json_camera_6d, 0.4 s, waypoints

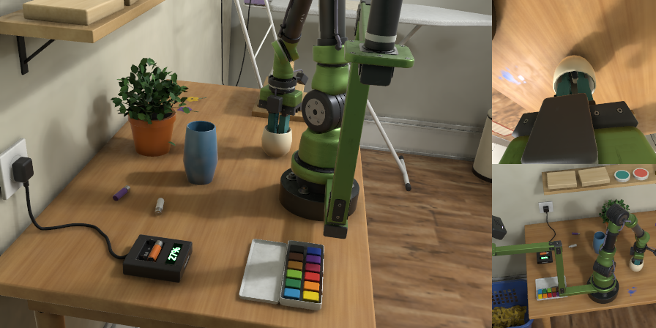R 79 -71 1347, -6 89 45, -88 -26 39, 17. Camera 593, 6 -89 -45
{"arm": {"position": [0.079, -0.071, 1.347], "rotation": [-0.465, 0.375, -0.802, -0.883, -0.257, 0.392], "gripper": 0.017}}

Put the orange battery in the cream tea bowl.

{"arm": {"position": [0.070, -0.122, 1.291], "rotation": [-0.459, 0.378, -0.804, -0.886, -0.256, 0.386], "gripper": 0.020}}
